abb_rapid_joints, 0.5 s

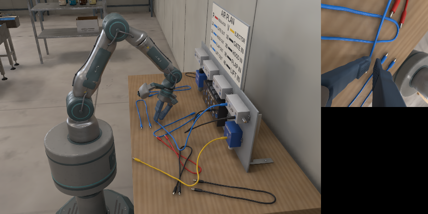R joints -17 24 116 -5 62 -97, 398 96 836, -35 -18 -92, -82 -42 39, 11. Torso joints 50. Base. Camera 414 -1222 1663, 0 87 -50, 100 -1 -1
MoveAbsJ [-17.3,24.4,116.0,-4.7,62.2,-97.1], vmax, fine, tool0;
g_MoveTo 11.0;
Set_torso [49.5];
Set_base [0.0,0.0,0.0];

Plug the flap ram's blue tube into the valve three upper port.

MoveAbsJ [-17.0,26.0,116.9,-4.8,59.2,-97.5], vmax, fine, tool0;
